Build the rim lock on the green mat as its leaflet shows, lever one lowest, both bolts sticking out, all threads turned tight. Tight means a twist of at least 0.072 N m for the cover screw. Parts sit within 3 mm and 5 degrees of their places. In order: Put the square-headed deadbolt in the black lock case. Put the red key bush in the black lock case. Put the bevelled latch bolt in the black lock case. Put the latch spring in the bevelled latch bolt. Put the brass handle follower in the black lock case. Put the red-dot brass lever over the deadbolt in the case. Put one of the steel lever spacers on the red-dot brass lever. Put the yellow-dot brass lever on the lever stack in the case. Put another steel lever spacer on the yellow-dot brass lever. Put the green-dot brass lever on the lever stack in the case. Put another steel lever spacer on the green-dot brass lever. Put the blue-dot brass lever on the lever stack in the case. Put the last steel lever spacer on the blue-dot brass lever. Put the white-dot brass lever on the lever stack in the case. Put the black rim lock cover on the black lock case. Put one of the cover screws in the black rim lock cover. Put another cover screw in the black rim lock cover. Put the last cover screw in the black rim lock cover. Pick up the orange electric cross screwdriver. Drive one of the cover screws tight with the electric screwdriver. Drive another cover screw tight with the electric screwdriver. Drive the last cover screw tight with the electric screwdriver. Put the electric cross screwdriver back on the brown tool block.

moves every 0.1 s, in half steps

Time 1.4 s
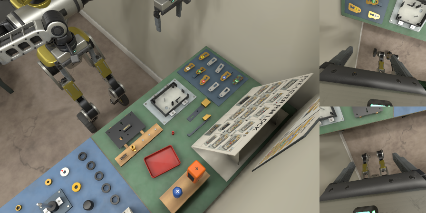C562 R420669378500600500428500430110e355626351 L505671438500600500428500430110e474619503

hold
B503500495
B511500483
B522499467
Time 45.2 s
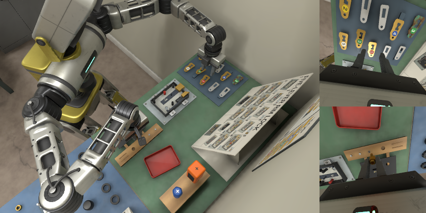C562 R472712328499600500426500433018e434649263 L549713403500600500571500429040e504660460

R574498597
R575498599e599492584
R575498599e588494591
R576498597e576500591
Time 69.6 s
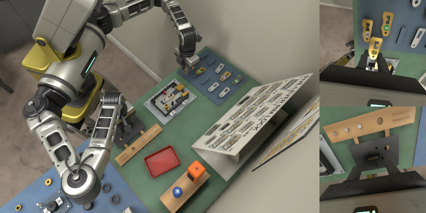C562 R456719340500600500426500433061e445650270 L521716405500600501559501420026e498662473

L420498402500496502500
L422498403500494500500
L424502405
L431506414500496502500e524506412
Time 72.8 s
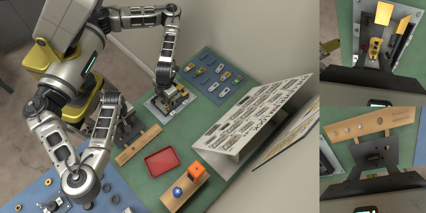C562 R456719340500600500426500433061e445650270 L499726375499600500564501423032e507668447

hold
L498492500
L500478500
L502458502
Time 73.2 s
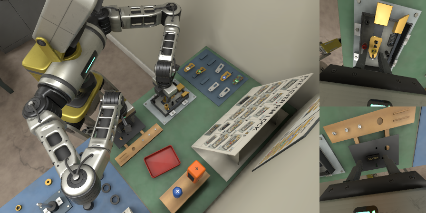C562 R456719340500600500426500433061e445650270 L499723375499600500564501423032e507667447

L507442505
L530450518500496500500
L568474538502492500500
L594492555500492500500
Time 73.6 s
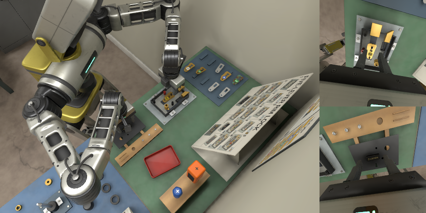C562 R456719340500600500426500433061e445650270 L509715381499600501567501425032e507663451

L602500560500490500500e486492553
L602504560500490500500e487492541
L602504558500490498500
L602504560500490498500
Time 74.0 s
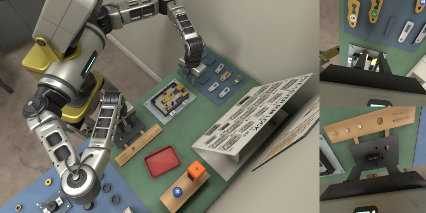C562 R456719340500600500426500433061e445650270 L531715395499600500572501431032e504662461

L604502560500490498500
L604502560500490498500
L602504558500490498500
L598508555500490498500
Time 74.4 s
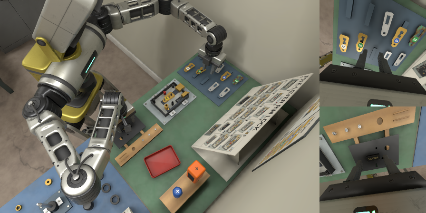C562 R456719340500600500426500433061e445650270 L552716408499600500577501436032e503662461

L593512553500492498500
L572520540500494498500
L540530521
L513526506e503502492
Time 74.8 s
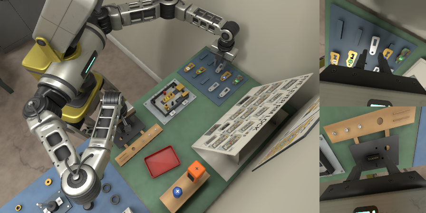C562 R456719340500600500426500433061e445650270 L565721416499600500579500439032e505664456

L502514498
hold
hold
L500500500
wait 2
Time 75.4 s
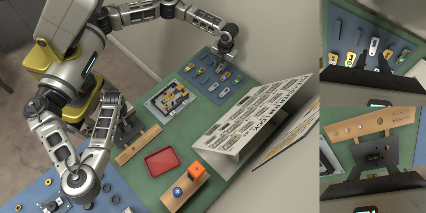C562 R456719340500600500426500433061e445650270 L565722416500600500579500439032e505664456

L500512500
L500522500
L500528498
L500526498
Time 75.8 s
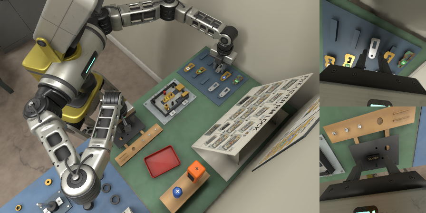C562 R456719340500600500426500433061e445651270 L565726415500600500579500439032e505665455

L500516500
hold
hold
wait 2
L498500500500500500484
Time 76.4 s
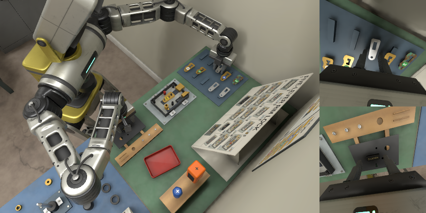C562 R456719340500600500426500433061e445651270 L565727415500600500579500439032e505666455

hold
hold
hold
hold
hold
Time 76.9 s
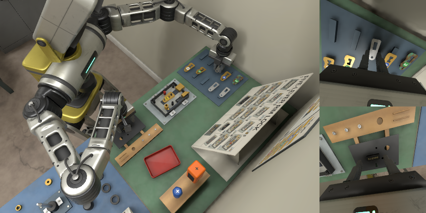C562 R456719340500600500426500433061e445651270 L565727416500600501579501439020e505666456

L504482496
L499462494
L476448481498502500500
L445450468498504500500
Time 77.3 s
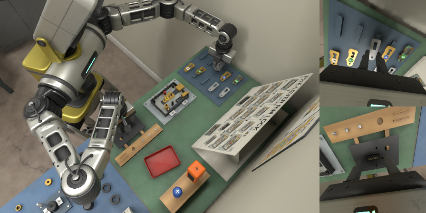C562 R456719340500600500426500433061e445651270 L561720413500600500579500438020e505664457

L419468453498506500500
L400486442498508500500
L392498437498508500500e494498515
L391500435498508500500e497498506
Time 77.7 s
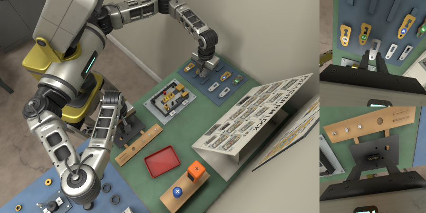C562 R456719340500600500426500433061e445650270 L540716400502600499575498434020e503663463

L391500435496508500500e503498494
L389500435496508500500
L389498435498508500500
L391498435498510500500
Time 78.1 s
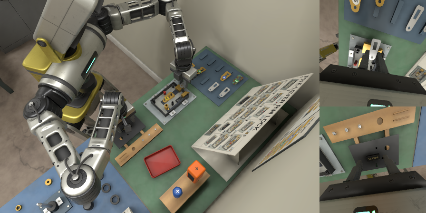C562 R456719340500600500426500433061e445651270 L517716386503600497571495429020e504663460

L394502438498510500500
L404506443498508500500
L436518461
L470530482
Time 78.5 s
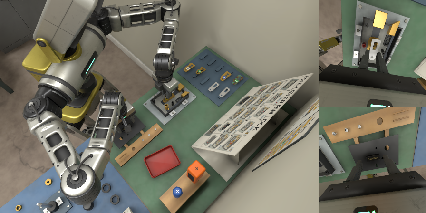C562 R456719340500600500426500433061e445651270 L500719375504600496567494426020e507665450

L491522495
hold
hold
hold
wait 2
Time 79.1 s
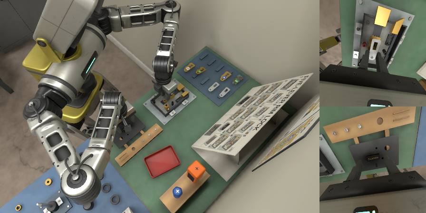C562 R456719340500600500426500433061e445651270 L499721375503600495567494426020e507666449

hold
L502502500
L502504500500502500500
L502506502
L500508502
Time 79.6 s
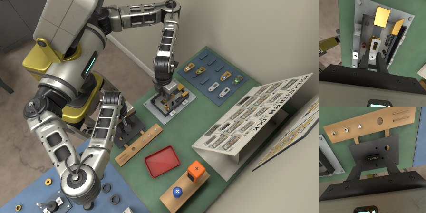C562 R456719340500600500426500433061e445651270 L500721375503600495567494426020e507667450

L500510500
L500512500
L502512500
L502510500
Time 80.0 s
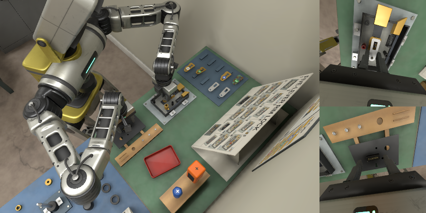C562 R456719340500600500426500433061e445651270 L499724375503600495567494426020e507668449

L502510502
L502510500
L502508500
hold
